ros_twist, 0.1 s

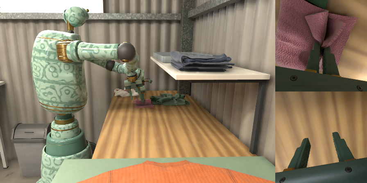R 466 -99 879, 20 10 -97, 96 -20 17, 45. L 560 75 801, 16 -2 -99, -4 -100 1, 8. Base. Camera 176 -1375 1229, 22 95 -23, 97 -23 0

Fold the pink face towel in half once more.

right_twist: {linear: {x: 0.000, y: 0.000, z: 0.000}, angular: {x: 0.00, y: 0.00, z: 0.00}}
right_gripper: {position: 0.045}
left_twist: {linear: {x: 0.002, y: -0.003, z: -0.006}, angular: {x: 0.00, y: 0.00, z: 0.00}}
left_gripper: {position: 0.004}
cmd_vel: {linear: {x: 0.000, y: 0.000}, angular: {z: 0.00}}
